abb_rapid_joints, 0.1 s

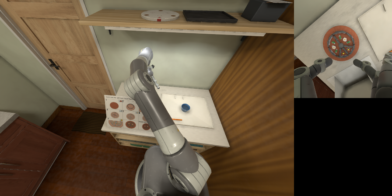R joints -47 56 -53 67 16 90 100, 698 239 1077, 0 0 -100, -63 -78 0, 60, tips 0 -43 167, 30 122 159, 0 41 169, -30 125 157. Torso joints 839. Base. Camera 16 164 1703, 63 6 -77, 10 -100 0
MoveAbsJ [-47.4,55.9,-52.8,67.3,16.1,90.4,100.1], vmax, fine, tool0;
g_MoveTo 59.9;
Set_thumb [0.0,-42.7,167.1];
Set_index [30.3,122.3,159.2];
Set_middle [0.0,40.5,169.4];
Set_ring [-30.3,124.6,156.6];
Set_torso [838.9];
Set_base [0.0,0.0,0.0];

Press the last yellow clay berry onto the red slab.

Stop;
